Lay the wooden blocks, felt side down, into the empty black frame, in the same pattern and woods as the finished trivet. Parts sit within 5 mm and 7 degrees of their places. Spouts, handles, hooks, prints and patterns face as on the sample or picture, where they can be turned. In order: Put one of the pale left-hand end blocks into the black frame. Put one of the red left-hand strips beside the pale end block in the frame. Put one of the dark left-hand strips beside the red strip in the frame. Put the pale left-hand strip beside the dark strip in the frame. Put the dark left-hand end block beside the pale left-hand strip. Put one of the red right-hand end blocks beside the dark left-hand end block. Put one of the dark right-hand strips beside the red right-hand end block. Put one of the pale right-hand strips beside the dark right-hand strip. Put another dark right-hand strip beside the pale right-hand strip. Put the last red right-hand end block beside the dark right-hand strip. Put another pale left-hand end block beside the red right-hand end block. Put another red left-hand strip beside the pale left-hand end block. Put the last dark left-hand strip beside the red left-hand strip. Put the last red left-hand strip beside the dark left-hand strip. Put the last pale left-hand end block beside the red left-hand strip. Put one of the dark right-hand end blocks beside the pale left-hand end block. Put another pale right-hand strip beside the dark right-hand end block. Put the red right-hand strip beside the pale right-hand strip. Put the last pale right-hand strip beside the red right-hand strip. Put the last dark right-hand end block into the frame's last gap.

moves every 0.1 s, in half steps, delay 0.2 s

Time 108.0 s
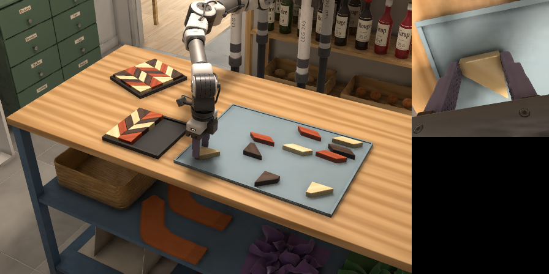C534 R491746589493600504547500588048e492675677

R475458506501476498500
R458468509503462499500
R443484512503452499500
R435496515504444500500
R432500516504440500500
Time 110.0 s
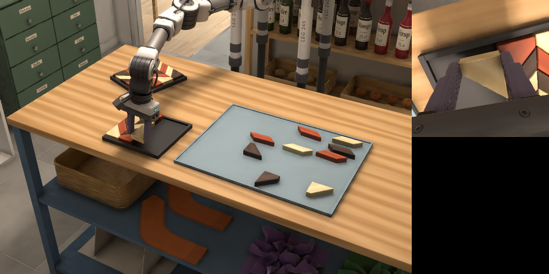C534 R443740601488599497415491552048e478675689

hold
R500504500
R500508500
R500512500
R500512500
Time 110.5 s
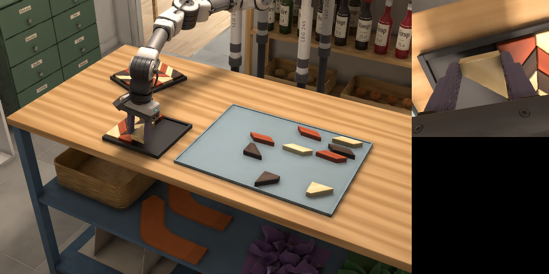C534 R443740602487599497415491551048e478675689

R500510500
R498510499
R498510499
R498510499
R496510498
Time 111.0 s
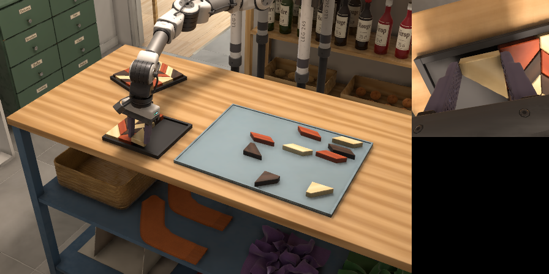C534 R443743602487599497415491551048e478677689

R496510498
R498510499
R500508500
hold
hold
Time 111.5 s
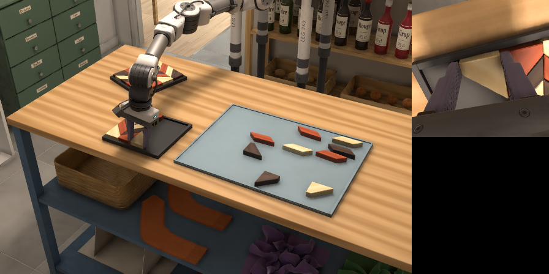C534 R442746601487599498415491551048e479679688

R500504500500500500510
R500504500500500500508
hold
hold
hold
R500500500
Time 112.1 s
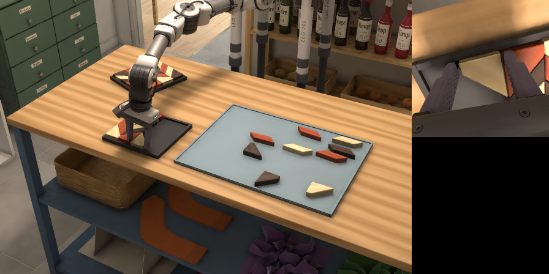C534 R442746601488599497415491551058e479679688

R500494500
R500486500
R504472500500498500500
R513462500501494498500
R537460502501482498482
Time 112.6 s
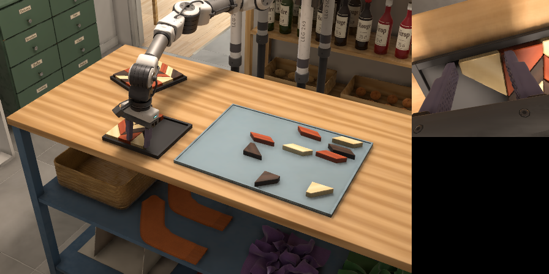C534 R442745601487599497415491551056e479678688

R568466506501468498500
R600478509502452496500
R622490510503442495500
R633500511503438495500
R635502510503436495500
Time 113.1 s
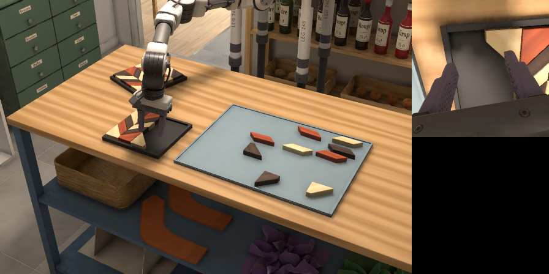C534 R456736602490599495405492530054e474671694

R637500511504434495500
R637500511504434495500
R634500512506436496500
R634500512505436498500
R634504512505436498500
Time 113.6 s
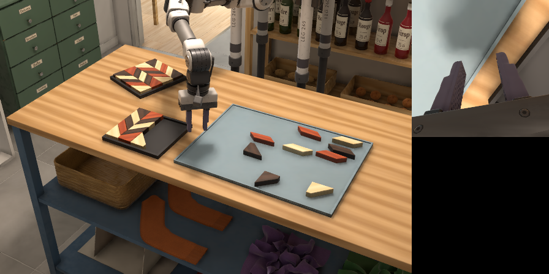C534 R492736604496600494404495471038e474668695

R634508512505436498500
R626512510505440498500
R611516509505446498500
R581518508503460499500
R547516505503476499500
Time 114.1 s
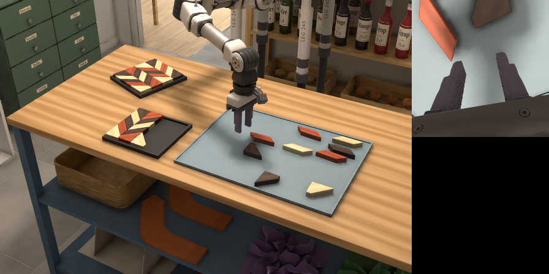C534 R527738606500600498436498423038e483669685

R521508502500490500500
hold
hold
hold
R498512499
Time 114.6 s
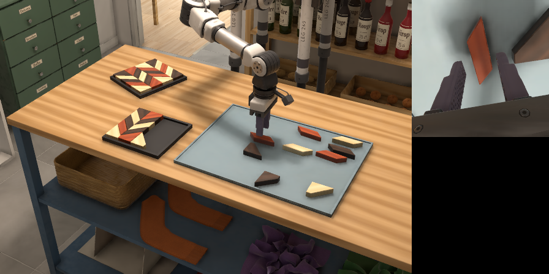C534 R540741607500600499454499411038e487671681

R498524499
R500528500
R500522500
R500514500501500498500
R500508500
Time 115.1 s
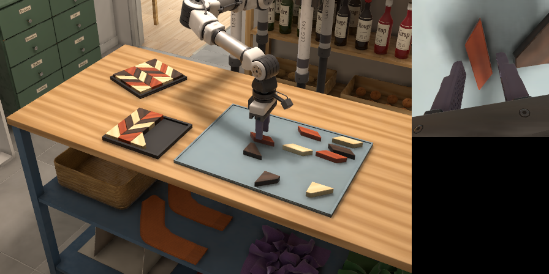C534 R539745607500600499453499412038e487673680

R500504500500500500500
hold
hold
R500500500500500500475
hold
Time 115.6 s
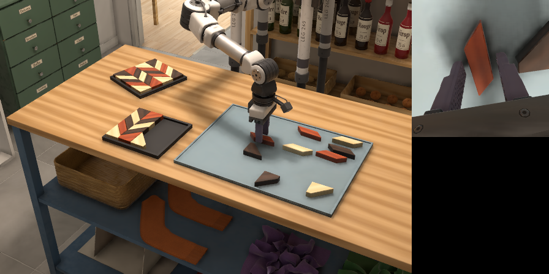C534 R539747607501600499453500412038e487674680

hold
hold
hold
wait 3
R500488500
R500476500
